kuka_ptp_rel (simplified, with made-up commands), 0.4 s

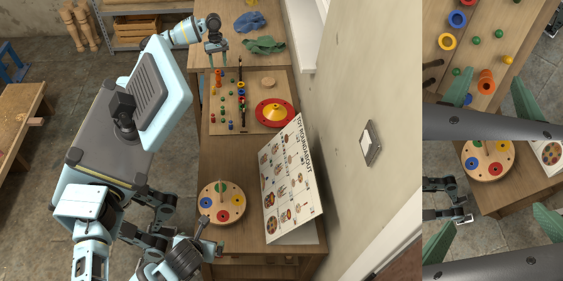R joints 126 77 -66 118 125 -87 -36, 412 -280 256, 4 54 -84, 100 -9 -1, 110. L joints 126 102 -78 86 104 -103 -79, 338 642 171, 10 -25 -96, -92 -38 1, 54. Torso joints 316. Base. Camera 550 -625 1190, -14 61 -78, 99 14 -6

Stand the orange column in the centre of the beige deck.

L: PTP_REL {A1 -2.39, A2 -0.29, A3 -2.82, A4 -5.43, A5 -0.06, A6 1.93, A7 -11.71}
